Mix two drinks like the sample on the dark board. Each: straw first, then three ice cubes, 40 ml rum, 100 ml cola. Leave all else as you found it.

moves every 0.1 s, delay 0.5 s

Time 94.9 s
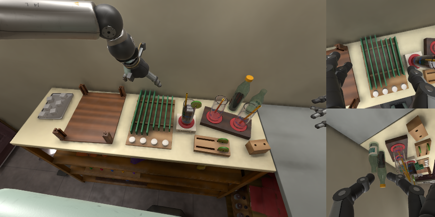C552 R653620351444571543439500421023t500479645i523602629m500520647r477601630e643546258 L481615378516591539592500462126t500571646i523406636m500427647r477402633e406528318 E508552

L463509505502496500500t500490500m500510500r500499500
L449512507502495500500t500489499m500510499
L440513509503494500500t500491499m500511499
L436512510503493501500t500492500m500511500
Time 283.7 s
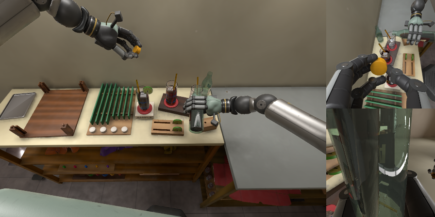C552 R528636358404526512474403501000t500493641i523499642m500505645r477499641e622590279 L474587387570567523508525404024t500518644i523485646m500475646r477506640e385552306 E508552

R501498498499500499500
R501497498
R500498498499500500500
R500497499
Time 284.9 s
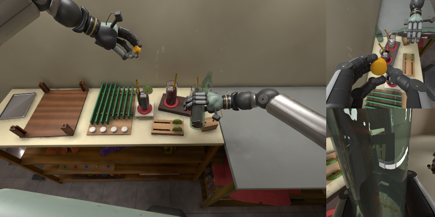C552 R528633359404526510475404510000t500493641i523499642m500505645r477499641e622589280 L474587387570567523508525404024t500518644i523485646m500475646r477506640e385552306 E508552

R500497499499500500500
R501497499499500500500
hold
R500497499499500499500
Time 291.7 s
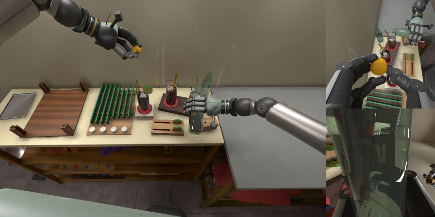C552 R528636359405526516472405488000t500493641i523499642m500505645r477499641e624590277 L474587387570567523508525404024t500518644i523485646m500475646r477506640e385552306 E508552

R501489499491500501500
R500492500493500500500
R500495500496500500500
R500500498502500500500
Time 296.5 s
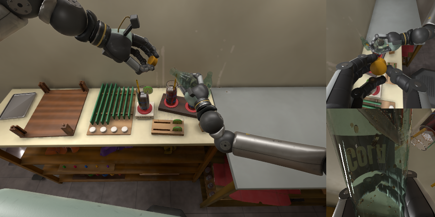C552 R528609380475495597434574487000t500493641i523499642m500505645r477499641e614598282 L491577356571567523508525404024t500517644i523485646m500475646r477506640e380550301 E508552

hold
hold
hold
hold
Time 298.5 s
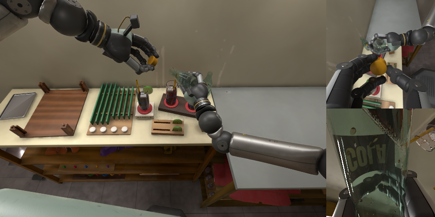C552 R528609381475493597434574488000t500493641i523499642m500505645r477499641e613598282 L491577356571567523508525404024t500517644i523485646m500475646r477506640e380550301 E508552

L524518505
L526520506501499500500
L522518505t500479491i500516494m500520493
L516513503t500483493i500513495m500518494r500497501
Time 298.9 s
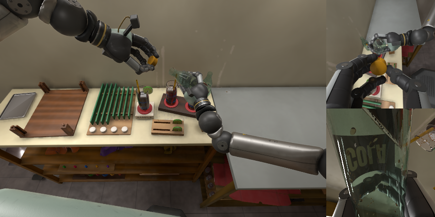C552 R528609381475493597434574488000t500493641i523499642m500505645r477499641e613598282 L492578356571567523508525404024t500517644i523485646m500475646r477506640e381551302 E508552

R500498497500500499500 L509507500
L503501499
hold
R500499499
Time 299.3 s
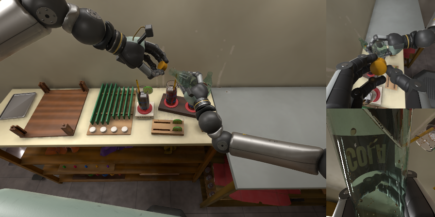C552 R528609381475494597434574488000t500493641i523499642m500505645r477499641e613598281 L501586359570567524508526404024t500517644i523485646m500475646r477506640e387555308 E508552

hold
L501500499
L503501499t500481491i500515494m500519493r500501499
L504502499
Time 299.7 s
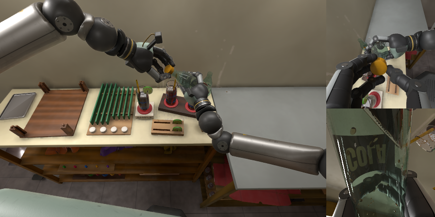C552 R528609380475493597434574488000t500493641i523499642m500505645r477499641e613598281 L505589360570567525508527404025t500518644i523485646m500475646r477503641e389556310 E508552

L504503499t500480491r500502500
L504503499
L504503500t500477489i500517493m500521492r500502499
L504503500t500474487i500519492m500522492r500504498
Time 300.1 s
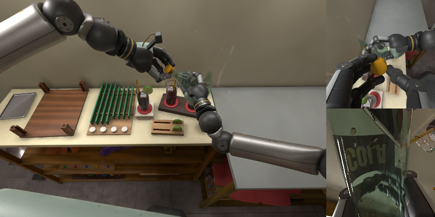C552 R528609381475493597434574488000t500493641i523499642m500505645r477499641e613598282 L505589360570567525508527404025t500518644i523485646m500475646r477503641e389556310 E508552

R500498499500500499500 L500499498m500523492
hold
hold
R500498498
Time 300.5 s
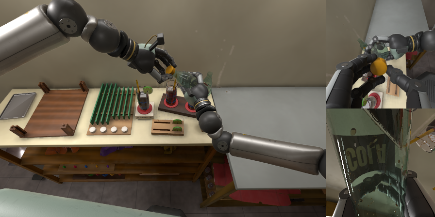C552 R528609381475493597434574488000t500493641i523499642m500505645r477499641e614598281 L506590361570567525508527404024t500518644i523485646m500475646r477504641e390557311 E508552

hold
hold
hold
L500500499
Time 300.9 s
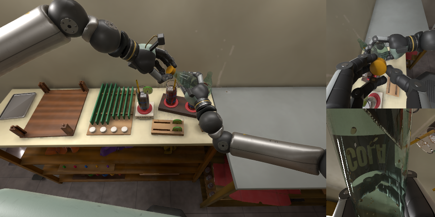C552 R528610381475493596435575488000t500493641i523499642m500505645r477499641e614598281 L506590361570567525508527404024t500517644i523485646m500475646r477508639e390557311 E508552

hold
L500500499
L502501499
L503503499
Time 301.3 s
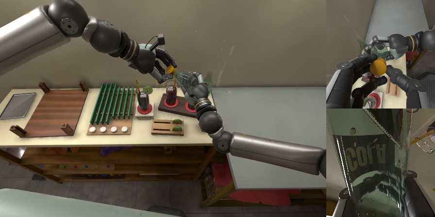C552 R528609381475493596435575488000t500493641i523499642m500505645r477499641e614598281 L506590361570567525508527404024t500517644i523485646m500475646r477508639e390557311 E508552

L504504499
L504504500
L505504500i500520491m500524491
L506505500
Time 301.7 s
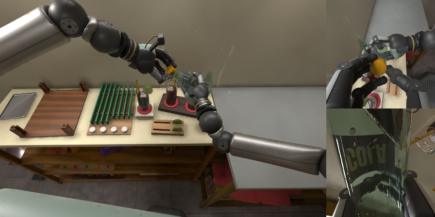C552 R528610381475493597435575488000t500493641i523499642m500505645r477499641e614598281 L506591361570567525509527404024t500517644i523485646m500475646r477508639e390557311 E508552

R500498498500500499500 L500499498
L498499498
hold
hold
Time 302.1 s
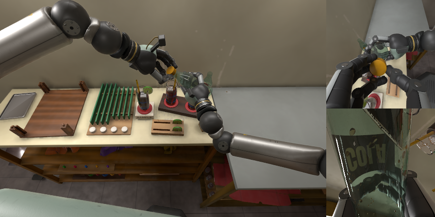C552 R529610381475493597435575488000t500493641i523499642m500505645r477499642e614598281 L507592361570567525509527404024t500516643i523484646m500475646r477508639e391557311 E508552

hold
hold
hold
hold
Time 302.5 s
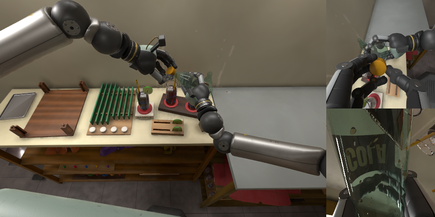C552 R529610381474493596436576489000t500493641i523499642m500505645r477499641e614598281 L507592361570567525508526404024t500516643i523484646m500475646r477508639e391558311 E508552

hold
hold
hold
hold
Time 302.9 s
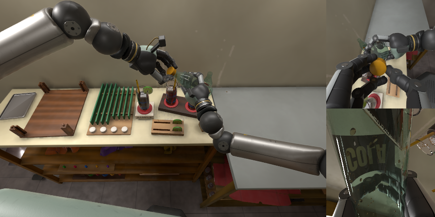C552 R529610381475493597436576489000t500493641i523499642m500505645r477499641e614598281 L507592361570567525508527404024t500516643i523485646m500475646r477508639e391558311 E508552

hold
L500499499507507502500
L499500499516515505500t500476489
L499500500525523508500
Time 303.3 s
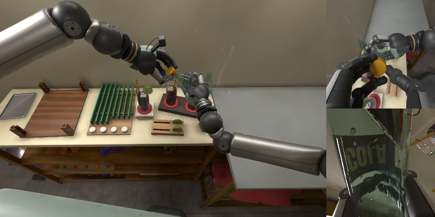C552 R529610381475493597436576489000t500493641i523499642m500505645r477499641e614598281 L507592361570567525508527404024t500516643i523485646m500475646r477508639e391558311 E508552

L499499501531529511500
L500499501534532512500
L500499501535533512500
L500499501535533512500e501491502
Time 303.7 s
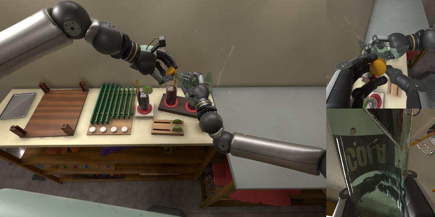C552 R529610381475493597436576489000t500493641i523499642m500505645r477499641e614598281 L507592361571566524501534406024t500516643i523485646m500475646r477508639e390557311 E508552

L501498501535533512500
L501497501536533512500
L501498500535533512500
L501497500535533512500
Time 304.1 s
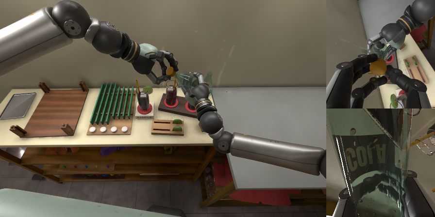C552 R529610381475493597436576489000t500493641i523499642m500505645r477499641e614598281 L507592362570567524457567439024t500517644i523485646m500475646r477508639e390555311 E508552

L502497500535533511500e502492501
L503497499536533511500
L502498498536533512500
L502497498535533512500
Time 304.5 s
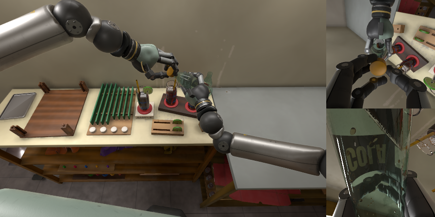C552 R529610381475493597436576489000t500493641i523499642m500505645r477499641e614598281 L507592363570567524430571506024t500517644i523485646m500475646r477508639e390552311 E508552

L502497498535532512500
L503498497536533512500e502491501
L503498497535533512500
L502498497535533512500
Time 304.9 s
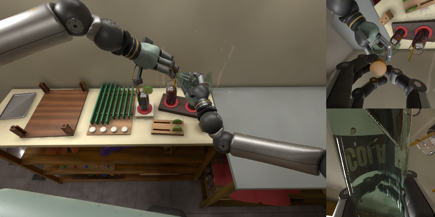C552 R529610381475493597436576489000t500493641i523499642m500505645r477499641e614598281 L508591364571566525440538570024t500517644i523485646m500475646r477508639e391549311 E508552

L501499496536533512500
L501499496536533512500
L501499496535533512500e501492500
L501500496535533512500t500476488i500521490e502491500
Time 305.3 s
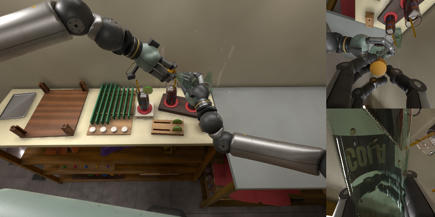C552 R529610381475493597436576489000t500493641i523499642m500505645r477499641e614598281 L508591363570567525480485597024t500517644i523485646m500475646r477508639e391545311 E508552

L501500496535532511500e500493499
L500500496528526509500
L499500497521520507500
L500499498514513505500
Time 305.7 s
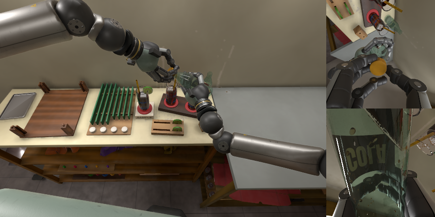C552 R529610381475493597436576489000t500493641i523499642m500505645r477499641e614598281 L509590362570567525532440573024t500517644i523485646m500475646r477508639e391542311 E508552

L500500498510509503500t500478489i500519491m500523492r500499500
L500500498511510503500t500484493i500516493m500520494r500496502
L500500498513512504500t500485494i500515493m500519494r500495502
L500499498515514505500r500496502
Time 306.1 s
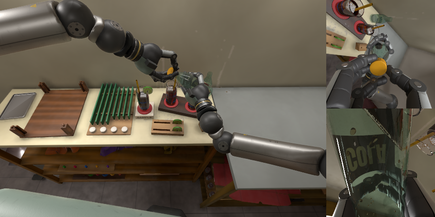C552 R529610381475493597436576489000t500493641i523499642m500505645r477499641e614598281 L509591361571566525565425516024t500517644i523485646m500475646r477508639e390540310 E508552

L500500498515514505500i500515494m500518494
L500500498515513505500
L499500498515513505500t500482493i500512496m500519494r500501500
L500499498515514505500
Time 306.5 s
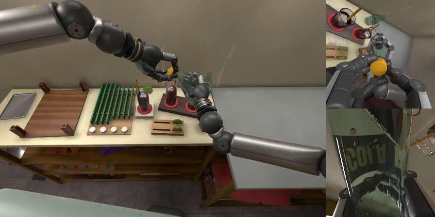C552 R529610381475493597436576489000t500493641i523499642m500505645r477499641e614598281 L509591361571566525569428496024t500517644i523485646m500475646r477506640e390539310 E508552

L500499498514514505500
L499500498514514505500
L499500498514513505500
L500500498512511504500t500480492i500510496
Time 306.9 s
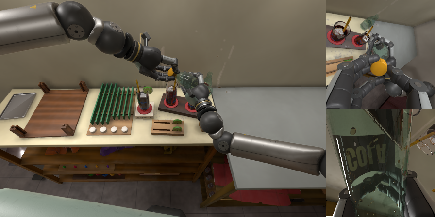C552 R529610381475493597436576489000t500493641i523499642m500505645r477499641e614598281 L509592361571566525571438466025t500519644i523489644m500476646r477503641e390538310 E508552

L500499498509508502500e502496500
L500499498504505501500
hold
L500499498500500500500
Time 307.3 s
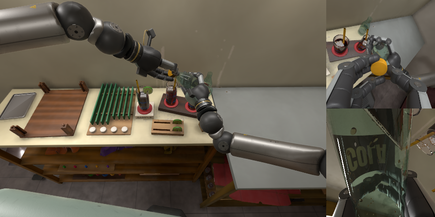C552 R529610381475493597436576488000t500493641i523499642m500505645r477499641e614598281 L508592361570567524565453440025t500519645i523489645m500476646r477504641e390538309 E508552

hold
hold
hold
Rt500522487m500485493
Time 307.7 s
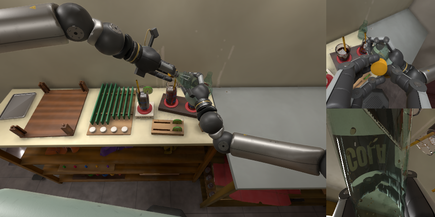C552 R529610381475493597436576489000t500493641i523499642m500505645r477499641e614598281 L509592361571566524560462429025t500519645i523489645m500476646r477504641e390536309 E508552

hold
Lt500480491i500509497
hold
hold
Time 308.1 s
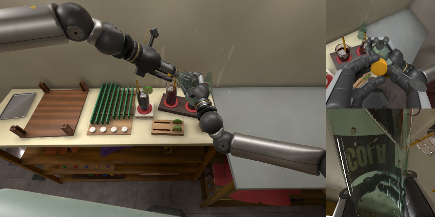C552 R529610381475493597436576489000t500493641i523499642m500505645r477499641e614598281 L508592361571566525560462430025t500518645i523489645m500476646r477504641e390536309 E508552

hold
hold
hold
hold
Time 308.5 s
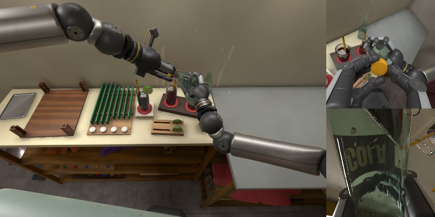C552 R529610381475493597436576489000t500493641i523499642m500505645r477499641e614598281 L508592361571566525560462430025t500518645i523489645m500476646r477504641e390536309 E508552

L500500498
L500501498
L501502498
R500498499 L501501499
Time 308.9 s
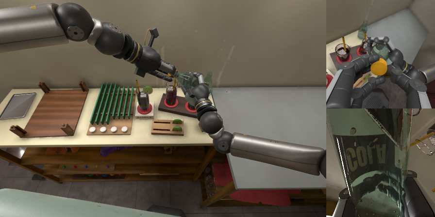C552 R529610381475493597436576489000t500493641i523499642m500505645r477499641e614598281 L508592361571566525560462430025t500518645i523489645m500476646r477504641e390536309 E508552

L501500500t500478490m500520494r500501500
L502499500t500475488i500511496m500522493r500503499
L503499499t500472485i500513495m500523492r500504498
L503499498t500471484i500514494m500524491r500504497
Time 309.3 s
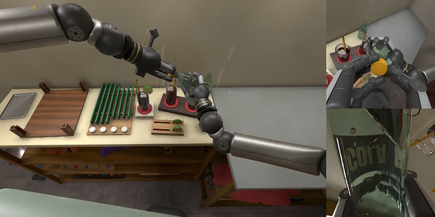C552 R529610381475493597436576489000t500493641i523499642m500505645r477499641e614598281 L508592361571566525560462430025t500518645i523489645m500476646r477504641e390537309 E508552

Lt500470484i500515494m500526490r500504498
L502500497
L501500497
L501501499
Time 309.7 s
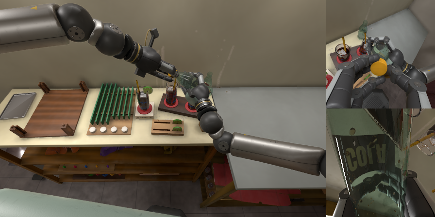C552 R529610381475493597436576489000t500493641i523499642m500505645r477499641e614598281 L509592361571566525560462430025t500518645i523489645m500475646r477506641e390536309 E508552

hold
hold
L501500499
hold
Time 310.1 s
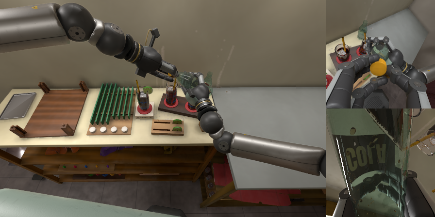C552 R529610381475493596436576489000t500493641i523499642m500505645r477499641e614598281 L509592361571566525560462430024t500517644i523488645m500475646r477510638e390536309 E508552

hold
hold
hold
hold
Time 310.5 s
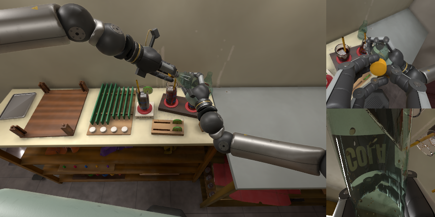C552 R529610381475493596436576489000t500493641i523499642m500505645r477499641e614598281 L509592361571566525560462430024t500517644i523488645m500475646r477510638e390536310 E508552

hold
hold
L500499498492494496500
L500498498483487492500
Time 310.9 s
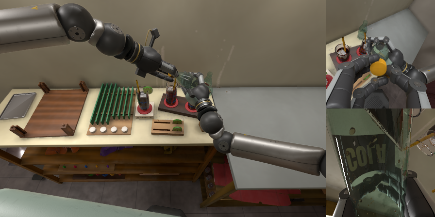C552 R529610381475493596436576489000t500493641i523499642m500505645r477499641e614598281 L509592361571566525560462430024t500517644i523488645m500475646r477510638e391536310 E508552

L501498499474478490500
L502498500467471489500
L503498500464468488500
L503498500463468488500
